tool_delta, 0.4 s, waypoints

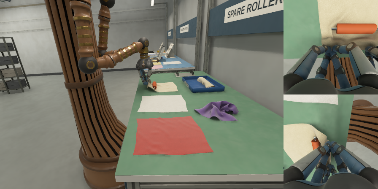R 9 300 1095, 0 100 0, -65 0 76, 0, tips 0 -10 183, 10 0 183, 0 10 181, -12 3 184. L 14 307 1236, 0 100 0, 65 0 -76, 9, tips 0 22 177, 12 3 177, 2 -7 182, -4 6 181. Base. Camera 1186, -2 34 94, 100 7 0

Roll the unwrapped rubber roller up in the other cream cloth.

R492492492t500523488i473500484m500476484r530496483 L509508492500500500491t500491495i483498490m498526485r524494487 B500500500
